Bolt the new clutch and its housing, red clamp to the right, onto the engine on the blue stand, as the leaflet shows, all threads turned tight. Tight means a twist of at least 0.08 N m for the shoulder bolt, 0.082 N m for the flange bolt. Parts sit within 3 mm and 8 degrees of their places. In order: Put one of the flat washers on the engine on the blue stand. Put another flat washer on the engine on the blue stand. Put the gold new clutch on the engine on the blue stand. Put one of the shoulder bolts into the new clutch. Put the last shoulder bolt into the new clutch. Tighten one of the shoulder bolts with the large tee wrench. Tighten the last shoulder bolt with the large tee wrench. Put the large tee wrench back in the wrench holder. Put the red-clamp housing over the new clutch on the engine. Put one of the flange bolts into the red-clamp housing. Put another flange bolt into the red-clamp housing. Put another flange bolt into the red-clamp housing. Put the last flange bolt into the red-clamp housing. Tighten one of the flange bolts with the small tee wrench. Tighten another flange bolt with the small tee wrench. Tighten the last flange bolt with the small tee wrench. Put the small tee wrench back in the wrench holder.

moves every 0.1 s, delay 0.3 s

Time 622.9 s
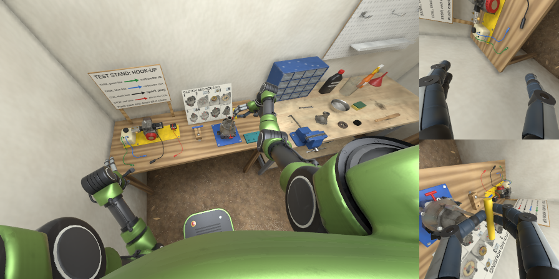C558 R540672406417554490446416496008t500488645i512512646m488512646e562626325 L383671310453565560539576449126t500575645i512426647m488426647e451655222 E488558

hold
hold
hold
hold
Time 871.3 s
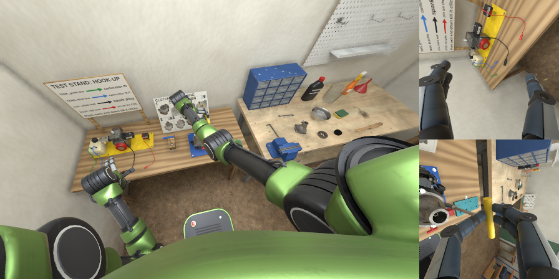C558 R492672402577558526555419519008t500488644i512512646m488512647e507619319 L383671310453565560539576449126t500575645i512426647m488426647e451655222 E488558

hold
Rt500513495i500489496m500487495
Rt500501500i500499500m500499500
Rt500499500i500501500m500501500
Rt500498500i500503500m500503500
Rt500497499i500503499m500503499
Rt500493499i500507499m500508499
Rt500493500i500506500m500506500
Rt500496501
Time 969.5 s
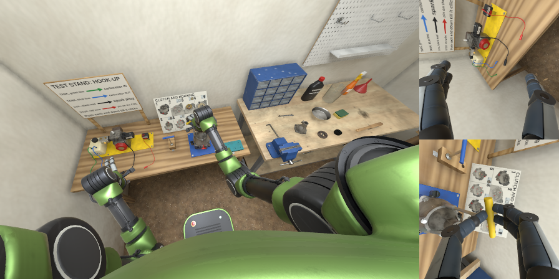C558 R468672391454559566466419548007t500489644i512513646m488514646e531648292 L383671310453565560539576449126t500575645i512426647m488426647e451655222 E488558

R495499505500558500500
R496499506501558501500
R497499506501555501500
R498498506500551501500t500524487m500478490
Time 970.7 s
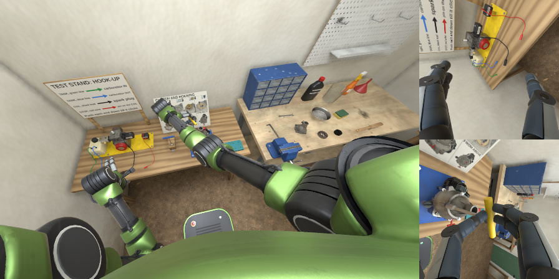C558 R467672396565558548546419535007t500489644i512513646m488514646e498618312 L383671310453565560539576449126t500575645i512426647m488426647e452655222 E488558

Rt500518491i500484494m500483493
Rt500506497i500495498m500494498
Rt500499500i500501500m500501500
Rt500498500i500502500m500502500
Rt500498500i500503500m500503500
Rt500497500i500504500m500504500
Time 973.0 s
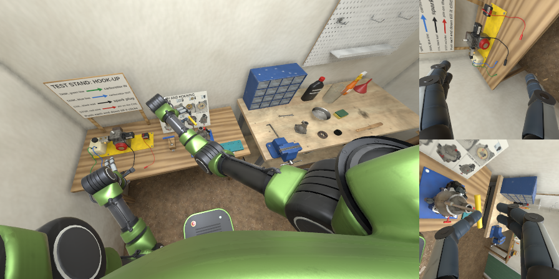C558 R464659393551559563537419546026t500478646i512521647m488521646e502627305 L384671310453565560539576449126t500575645i512426647m488426647e452655222 E488558

R518500490501435500500
R519500492501434499500
R519499496501433500500
R518499499501433500500
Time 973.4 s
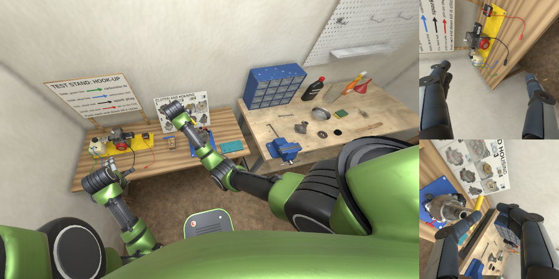C558 R466658390507559580506420559026t500478646i512521647m488521646e515640297 L383671310453565560539576449126t500575645i512426647m488426647e451655222 E488558

R517499503501433500500
R516499506501433500500
R515499509500433500500
R513498511500433500500
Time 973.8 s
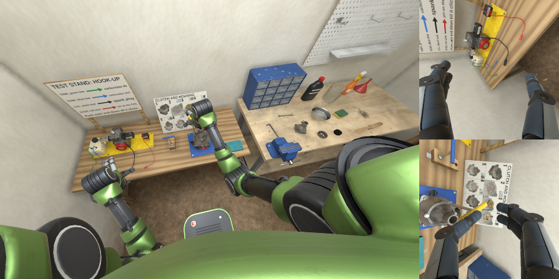C558 R470658389448559562463419546026t500478646i512521647m488521646e529647293 L383671311453565560539576449126t500575645i512426647m488426647e451655223 E488558

R511498513500434500500
R508499514501436500500
R505503512501445500500
R503508509501457500500
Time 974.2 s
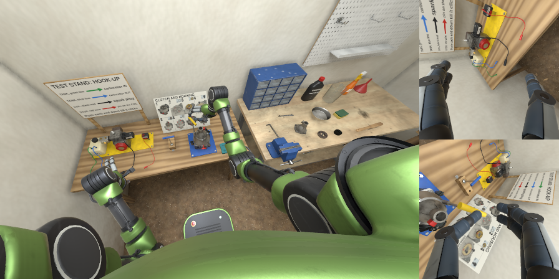C558 R474659391419559508442419506026t500478646i512521647m488521646e533640307 L383671310453565560539576449126t500575645i512426647m488426647e451655222 E488558

R502515504500472500500
R501519501500483499500
R500522499501491499500
R499521498501495499500
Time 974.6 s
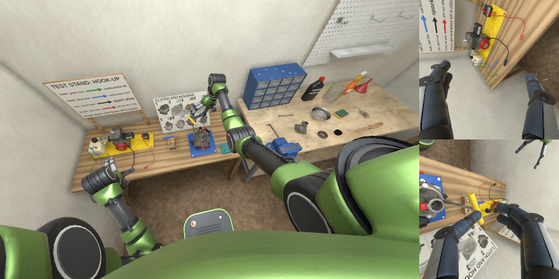C558 R476660394429558459450419471026t500478646i512521647m488521646e530622327 L383671310453565560539576449126t500575645i512426647m488426647e451655222 E488558

R496518496501497500500
R494514494
R493510493
R494507494
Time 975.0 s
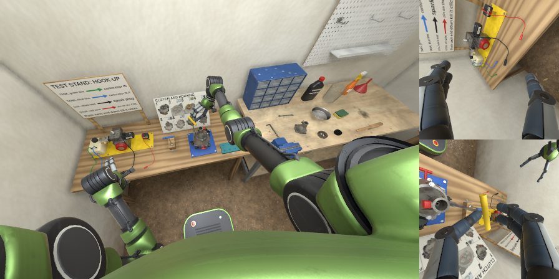C558 R476668395435558451453419465026t500478646i512521647m488521646e528614333 L383671310453565560539576449126t500575645i512426647m488426647e451655222 E488558

R497504495
hold
hold
hold
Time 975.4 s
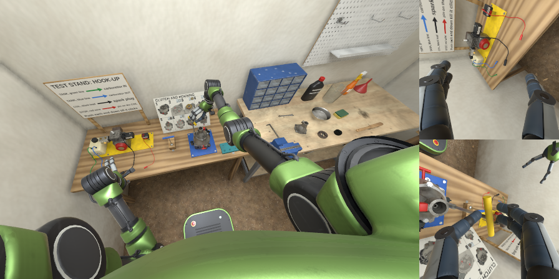C558 R474671393436559451454419464026t500478646i512521647m488521646e527614332 L383671310453565560539576449126t500575645i512426647m488426647e451655222 E488558

Rt500505500i500495500m500496500
Ri500494500
Rt500506500i500494500m500496500
Rt500506500i500494500m500495500
Rt500506500i500494500
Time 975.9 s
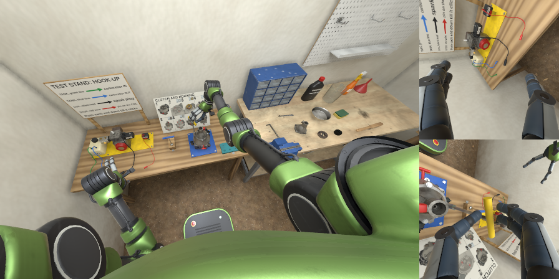C558 R473672393435559451453419464024t500479646i512520647m488520646e527615331 L383671310453565560539576449126t500575645i512426647m488426647e451655222 E488558

Rt500506500i500494500m500495500
Rt500500499i500499499m500495500
Rt500507497i500493497m500496498
Rt500518491i500485493m500488494
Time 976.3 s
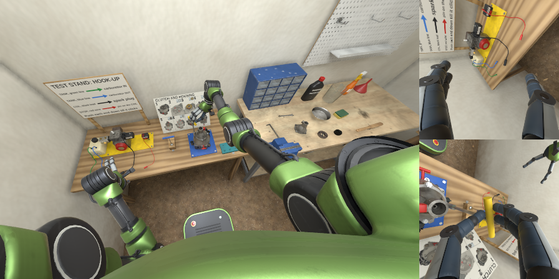C558 R473672393436559451453419464011t500486646i512514648m488515647e527615331 L383671310453565560539576449126t500575645i512426647m488426647e451655222 E488558

Rt500527485i500479490m500482491
R500499498500501500500t500528484i500477489m500480491
R500499497500509500500m500480491
R500499495500519500500t500526485
R500499492500530500500
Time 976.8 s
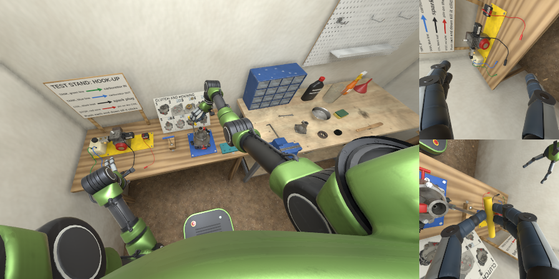C558 R473672393435559451453419464008t500488645i512513647m488513646e527615331 L383671310453565560539576449126t500575645i512426647m488426647e451655222 E488558

R499499490500538500500
R498499490500546500500
R495499491500552500500
R494500492500556500500
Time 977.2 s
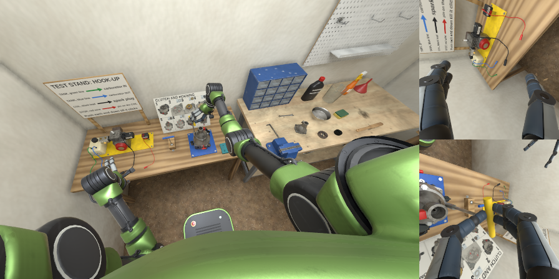C558 R473672392426559467446419476008t500488645i512512647m488513646e529624325 L383671310453565560539576449126t500575645i512426647m488426647e451655222 E488558

R493500493500557501500
R492499494500558501500
R492499496500558501500
R491499498500558501500
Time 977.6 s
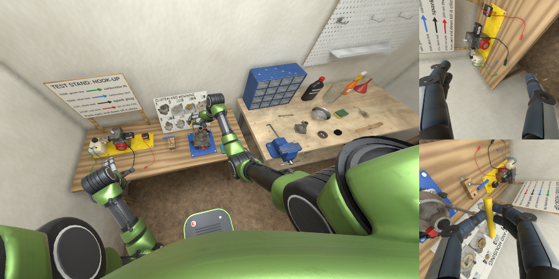C558 R471672391421559516442420511008t500488645i512512647m488513646e533640306 L383671310453565560539576449126t500575645i512426647m488426647e451655222 E488558

R491499500500558501500
R492499501500558500500
R492499502500558500500
R493499504500558500500
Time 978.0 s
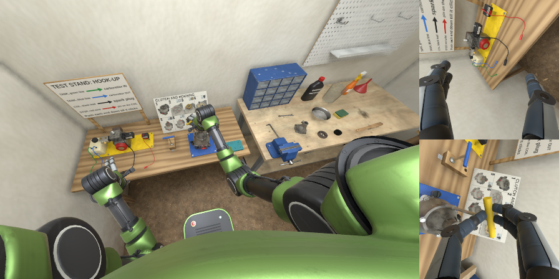C558 R468672392453559566466419548008t500488645i512512647m488513646e530648291 L383671311453565560539576449126t500575645i512426647m488426647e451655222 E488558

R494499505500558501500
R495499506500558501500
R496499506500558500500
R498499506500554500500
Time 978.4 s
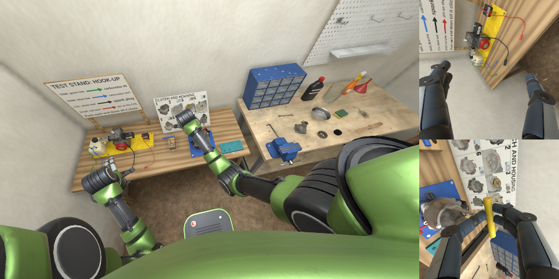C558 R466672393499559581498419559008t500488645i512512647m488513646e522645293 L383671311453565560539576449126t500575645i512426647m488426647e451655223 E488558

R499499505500547500500
R501498504500536501500
R502498502500526501500
hold
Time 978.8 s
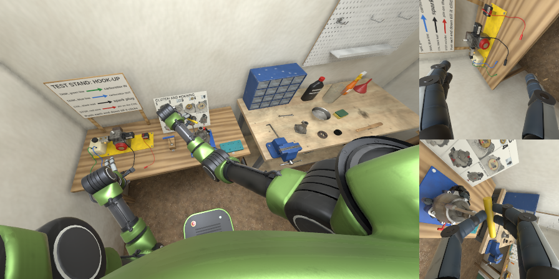C558 R466672396549558565534419547008t500488645i512512647m488513646e506632303 L383671310453565560539576449126t500575645i512426647m488426647e451655222 E488558

R503498499500507501500
Rt500525486m500479490
hold
hold
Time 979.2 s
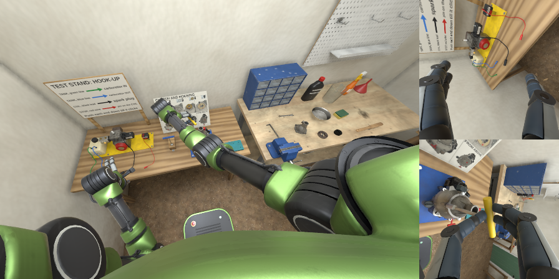C558 R467672396565558548546419536008t500488645i512512647m488513646e498618312 L383671310453565560539576449126t500575645i512426647m488426647e452655222 E488558

hold
Rt500514494i500488495m500489496
Rt500499500i500499500m500499500
Rt500499500i500501500m500501500
Rt500498500i500503500m500503500
Rt500498500i500504500m500504500
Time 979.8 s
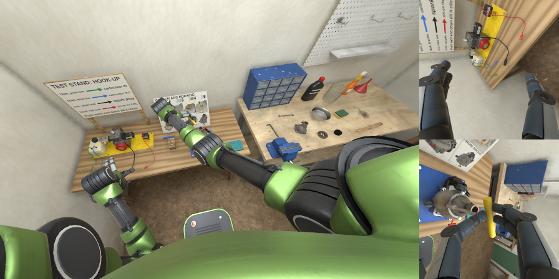C558 R467672396566559547547419535008t500487645i512512647m488513646e498617313 L383671310453565560539576449126t500575645i512426647m488426647e451655222 E488558

Rt500494500i500508500m500507500
Rt500494500i500506500m500505500
Rt500495500
hold
hold
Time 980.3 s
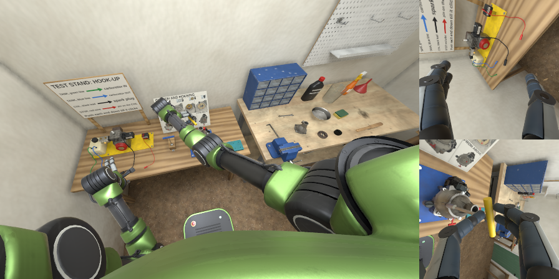C558 R467672396565559548547419535017t500483645i512517647m488517646e498617313 L383671310453565560539576449126t500575645i512426647m488426647e451655222 E488558

R500498497
R497496496
R494492494501499501500
R493488493
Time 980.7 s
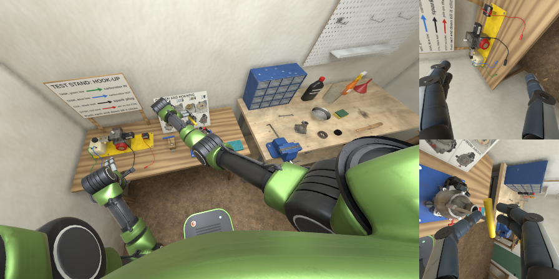C558 R467672396565559547547419535025t500478645i512521647m488520646e498617313 L383671310453565560539576449126t500575645i512426647m488426647e451655222 E488558

R494481492500497501500
R497473494500495500500
R500470495500489500500
R503473494500481499500
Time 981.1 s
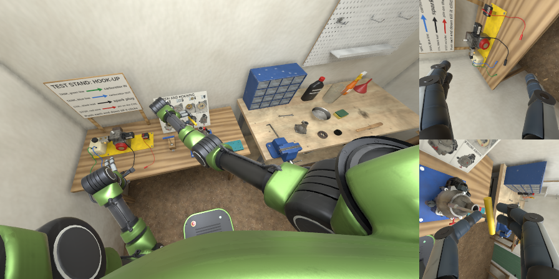C558 R465670395565559548548419535026t500478645i512521647m488521646e497618312 L383671310453565560539576449126t500575645i512426647m488426647e451655222 E488558

R506480491500470499500
R509489489501458499500
R512496488501448500500
R515499488501441500500
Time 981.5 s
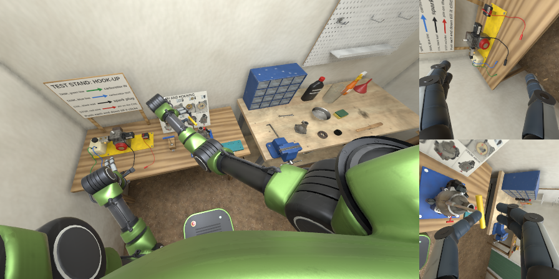C558 R464660393556559558542419542026t500478645i512521647m488521646e501626306 L383671310453565560539576449126t500575645i512426647m488426647e452655222 E488558

R517499489501436500500
R518499491501434499500
R518499495501434499500
R518500498501434499500
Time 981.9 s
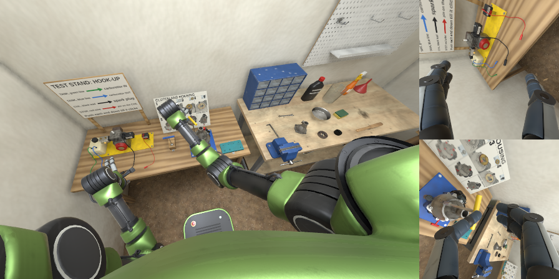C558 R466658391520559578516419557026t500478645i512521647m488521646e513639297 L383671310453565560539576449126t500575645i512426647m488426647e452655222 E488558

R518500502501433500500
R517499504500433500500
R516498508500433500500
R514498510501433500500
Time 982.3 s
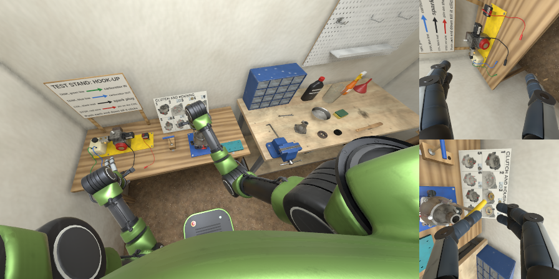C558 R469658389460559571471419551026t500478645i512521647m488521646e528647292 L383671311453565560539576449126t500575645i512426647m488426647e451655223 E488558

R512499513501433500500
R509499514501433500500
R506501514500440500500
R504505511500450500500
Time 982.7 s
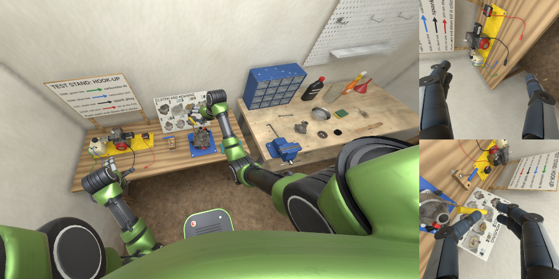C558 R474659391420559514442419510026t500478645i512521647m488521646e533638310 L383671311453565560539576449126t500575645i512426647m488426647e451655222 E488558

R502511506501464499500
R502517502501478499500
R501521499501488499500
R500522498501494500500
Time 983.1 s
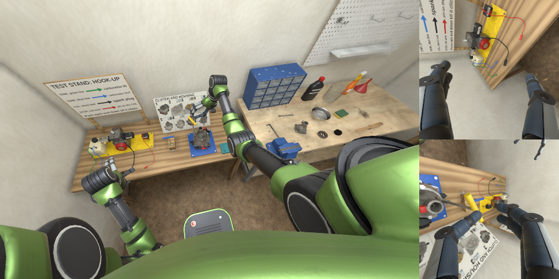C558 R476659394426558465448418475026t500478645i512521647m488521646e530623326 L383671310453565560539576449126t500575645i512426647m488426647e451655222 E488558

R498520497501496500500
R495517495
R493512493
R493509493
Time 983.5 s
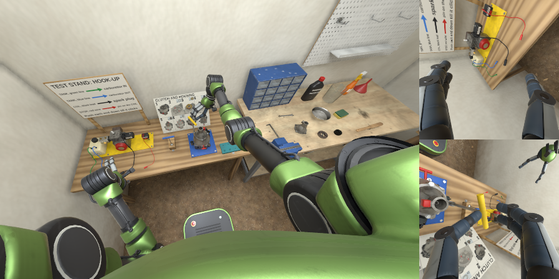C558 R476666395436558451454419464026t500478645i512521647m488521646e528614333 L383671310453565560539576449126t500575645i512426647m488426647e451655222 E488558

R495505494
hold
hold
hold
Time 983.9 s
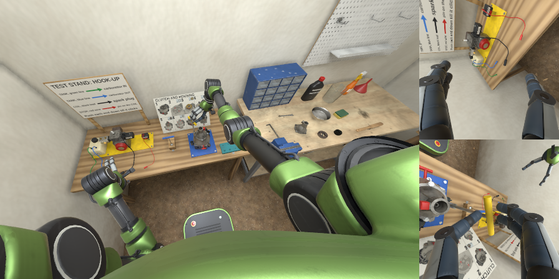C558 R474671393437558449455419463026t500478645i512521647m488521646e527613332 L383671310453565560539576449126t500575645i512426647m488426647e451655222 E488558

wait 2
Rt500505500i500494500m500496500
hold
Rt500505500i500494500m500496500
Rt500505500i500494499m500496500
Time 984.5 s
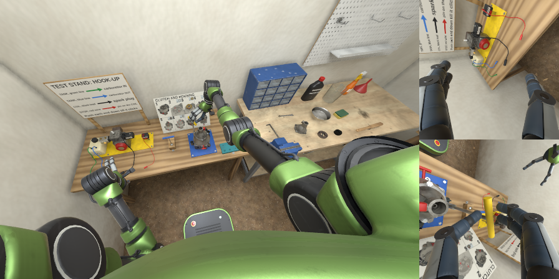C558 R473672393437559450455419463026t500478645i512521647m488521646e526614332 L383671310453565560539576449126t500575645i512426647m488426647e451655222 E488558

Rt500505500i500494499m500496500
Rt500505500i500495500m500496500
Rt500499500i500500499m500496500
Rt500505498i500496498m500497499
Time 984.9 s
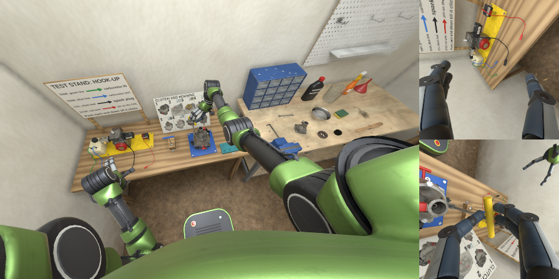C558 R473672393437559450455419463015t500484645i512514647m488516646e526614332 L383671310453565560539576449126t500575645i512426647m488426647e451655222 E488558

Rt500516493i500487495m500489496
Rt500525487i500480492m500483492
R500499498500505500500t500527484i500478490m500480490
R500499496500513500500m500479490
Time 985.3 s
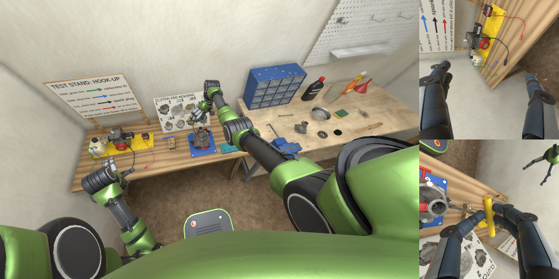C558 R473672393437559450455419463011t500486646i512513646m488513647e526614332 L383671310453565560539576449126t500575645i512426647m488426647e451655222 E488558

R500500494500525499500t500526485i500478489
R500500491499535499500t500525486
R499500490499543500500
R497500490499550500500
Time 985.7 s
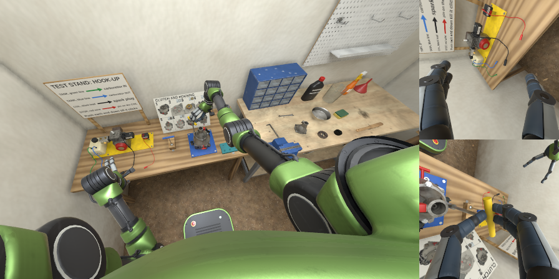C558 R473672393434559453453419465008t500488644i512512646m488513646e527617330 L383671310453565560539576449126t500575645i512426647m488426647e451655222 E488558

R495500491500554500500
R493500492500557500500
R492500493500558501500
R491500494500559501500
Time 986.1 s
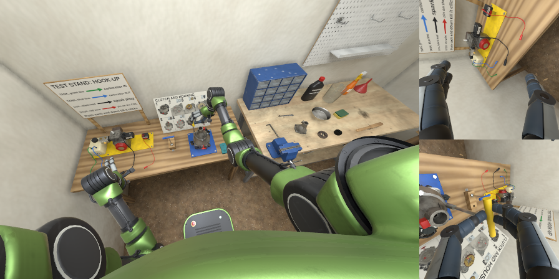C558 R472672391420559494441420495008t500488644i512512646m488513646e532638310 L383671310453565560539576449126t500575645i512426647m488426647e451655222 E488558

R491500496500559501500
R491500498500559500500
R491500500500558500500
R491500502500558500500
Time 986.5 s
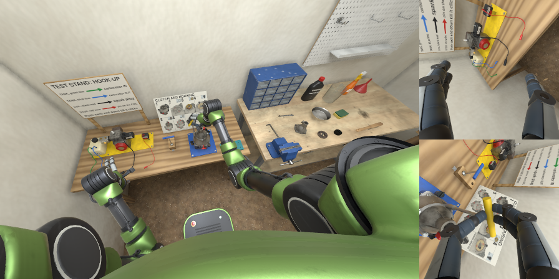C558 R469672391430559540448419529008t500488644i512512646m488513646e533646297 L383671310453565560539576449126t500575645i512426647m488426647e451655222 E488558

R492500504500559500500
R493500505500559500500
R494499505500559501500
R496499506500558501500
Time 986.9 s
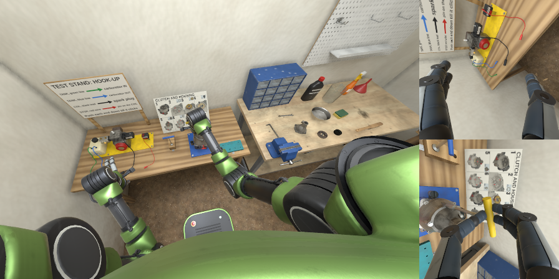C558 R467672393478559577483419556008t500488644i512512646m488513646e524646292 L383671311453565560539576449126t500575645i512426647m488426647e451655223 E488558

R497499506501556500500
R499499507500551500500
R500499505500542500500
R502499503500531501500
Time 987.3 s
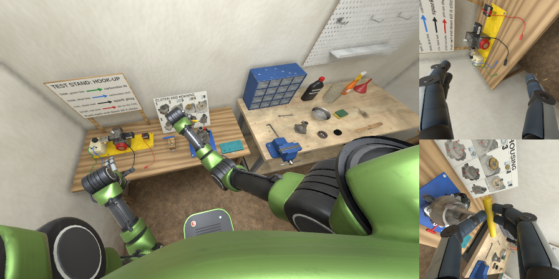C558 R466672395526559577518419556008t500488644i512512646m488513646e513638299 L383671311453565560539576449126t500575645i512426647m488426647e451655223 E488558

R502499501500520501500
hold
R502499499500504501500
hold
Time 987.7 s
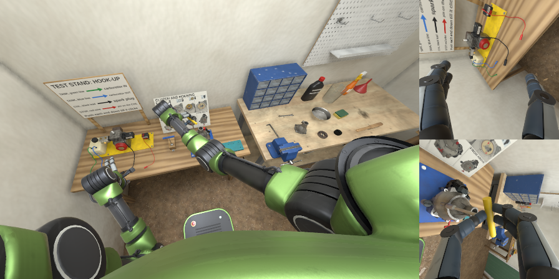C558 R467672396561558554543419539008t500488644i512512646m488513646e500621310 L383671310453565560539576449126t500575645i512426647m488426647e452655222 E488558

hold
hold
Rt500513494i500488495m500489495
Rt500499500i500499500m500499500
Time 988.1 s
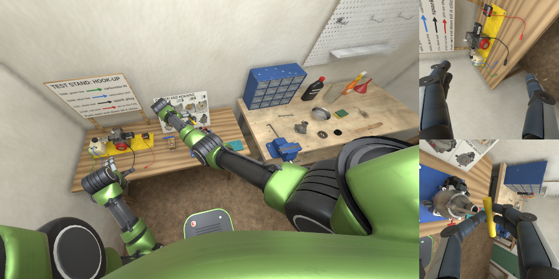C558 R467672396566558548547419535008t500488644i512512646m488513646e498617313 L383671310453565560539576449126t500575645i512426647m488426647e451655222 E488558

Rt500499500i500501500m500501500
Rt500498500i500503500m500503500
Rt500497500i500504500m500504500
R502499499t500494500i500507500m500506500
Rt500494500
hold
Rt500497501
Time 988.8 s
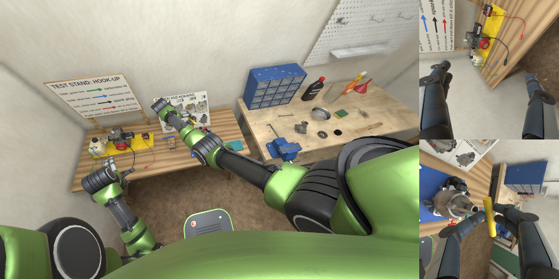C558 R467672396566559548547419535014t500485645i512515647m488516646e498617313 L383671310453565560539576449126t500575645i512426647m488426647e451655222 E488558

hold
R500498498
R497495496501500501500
R495491494
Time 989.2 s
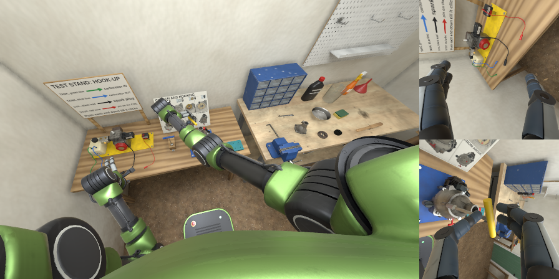C558 R467672396565559548547419535026t500478645i512521647m488521646e498617313 L383671310453565560539576449126t500575645i512426647m488426647e451655222 E488558

R494488492501499501500
R495481492500496501500
R497474493500493500500
R500470494500487500500
